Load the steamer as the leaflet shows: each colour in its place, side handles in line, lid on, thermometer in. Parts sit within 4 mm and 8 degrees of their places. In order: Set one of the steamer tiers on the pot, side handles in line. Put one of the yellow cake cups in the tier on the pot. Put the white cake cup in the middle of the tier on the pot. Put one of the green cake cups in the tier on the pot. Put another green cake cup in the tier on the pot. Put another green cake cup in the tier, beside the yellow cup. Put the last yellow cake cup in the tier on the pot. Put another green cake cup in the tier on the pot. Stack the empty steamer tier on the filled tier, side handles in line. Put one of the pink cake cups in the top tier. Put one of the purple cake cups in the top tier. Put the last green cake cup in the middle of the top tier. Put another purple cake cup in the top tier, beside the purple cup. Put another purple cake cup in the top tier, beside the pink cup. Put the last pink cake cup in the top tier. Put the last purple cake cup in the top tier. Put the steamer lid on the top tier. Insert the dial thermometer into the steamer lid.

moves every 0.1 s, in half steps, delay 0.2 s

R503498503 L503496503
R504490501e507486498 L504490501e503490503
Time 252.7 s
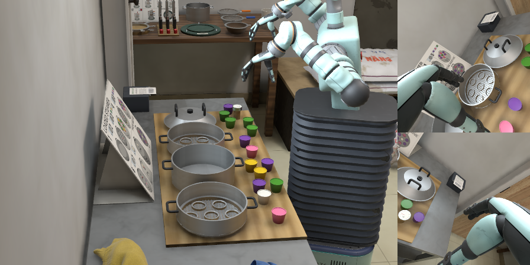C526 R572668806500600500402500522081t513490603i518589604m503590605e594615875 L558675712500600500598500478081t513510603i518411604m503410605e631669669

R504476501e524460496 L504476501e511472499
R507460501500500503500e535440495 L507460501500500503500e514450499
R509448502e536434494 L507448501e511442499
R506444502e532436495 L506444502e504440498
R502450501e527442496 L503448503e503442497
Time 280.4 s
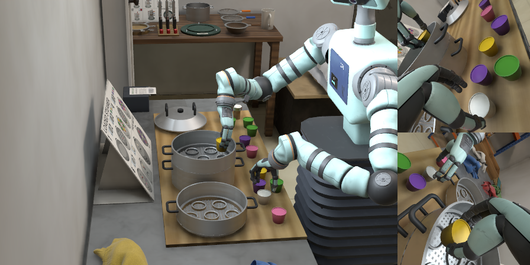C526 R526712661480598499508501400035t513515604i518561605m503562605e565696742 L558730626500600500567500426056t513495605i518426606m504426605e625688557

hold
R500496503 L500502503
R502496501499500494500 L500518503
R500496500499500489500 L502536501e510526516
R500496500499500486500 L500536500
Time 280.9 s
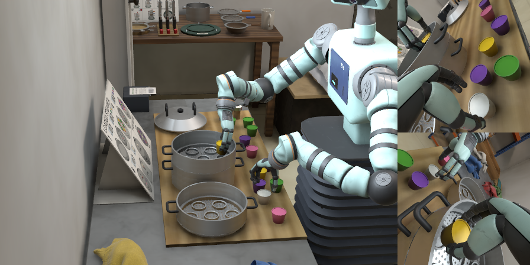C526 R526714661480598498508500400035t513515604i518561605m503562605e566697742 L557731626500600500567500426056t513495605i518426606m504426605e625689558

R500498500500500487500 L502526501
R502510501501500493500 L503514503
R503522503500500497500
R503526503
R502522501
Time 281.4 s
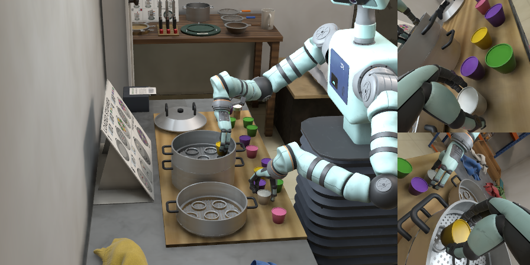C526 R526716661490599498508499400035t513515604i518561605m503562605e565696741 L557739626500600500567500426056t513495605i518426606m504426605e627693560

R502512501
hold
Rt502517497
hold
Rt502513498i499492498m500496499 Li500502500m500503500
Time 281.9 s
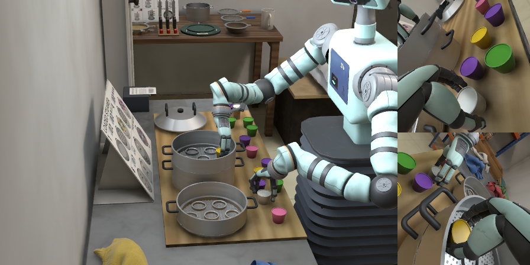C526 R526720661490599498508499400034t513515604i518561605m503562605e567698740 L558738626500600500567500426056t513495605i518426606m504426605e627693560

R502498501500498500500t500504500i500497500m500498500 L499498502500498500500t500497500i500504500m500505500
R502498501500496500500t500499500i500501500m500501500
Rt500499500i500502500 Li500504500m500505500
Rt500499500i500502500m500502500 L502496501498502499500t500498500i500505500m500505500
R502498504t500498500i500503500m500503500 Lt499497500m500505500
Rt500495500i500506500m500506500 Li500505500m500505500
Rt500492500i500510500m500510500 Lt500497500i500505500m500505500
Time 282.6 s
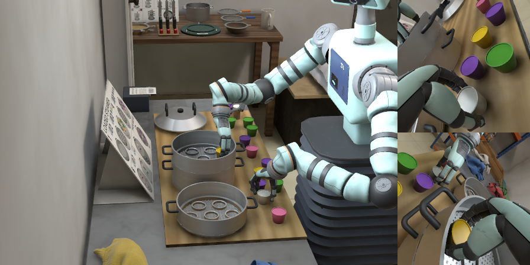C526 R526720661490600498510499400039t513512605i518564605m503563605e567698740 L557739626500600500567499426046t513492605i518433606m504434605e626693560

R502492501i500508500 Lt500497500i500506500m500505500
R502474501500502500500t500496500 Lt500496500i500506500m500505500
R505452507500504500500e489486501 Lt500500499i500501500m500505500
R511434527500510497500 Lt500497499i500503499m500501499
R519428552500516497500 L503494503t501490499i500506499m500502499
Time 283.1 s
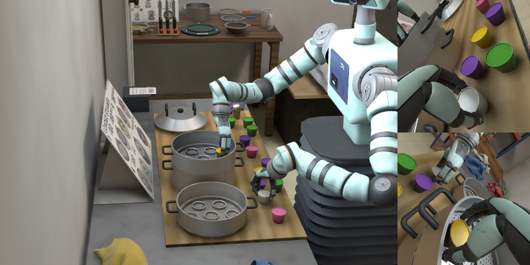C526 R526716661490600498509499400056t513505605i518573605m503574605e565696741 L557738626501600500567499426037t513489605i518439606m504440606e626693560

R529448575500518497500 L502476504t501483498i500510498m500503499
R536476595499518494500 L499452504t501482497i499510497m500505498
R538498601499516494500e537516590 L495426506t501482497i499513497m500507498
R537512603501514496500e551522586 L490408510
R538520601501512496500e561520586 L479402516
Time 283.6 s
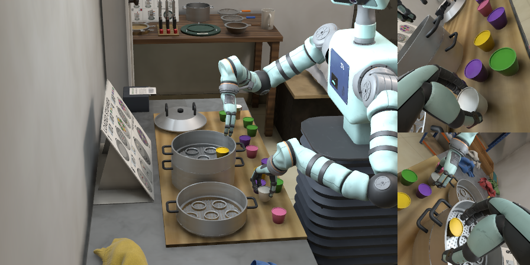C526 R533704679492600499493498400057t513504605i518573605m503574605e569695761 L557732626500600500567499426034t513487604i518440605m504441605e623688558

R537526600501512496500e569516586 L467406525
R536532597501512496500e577516579 L454416534
R536534597501510496500e585514573 L442426543
R536538597501510496500e592510568 L432440548
R536540597500512497500e598506560 L426456553502500501500
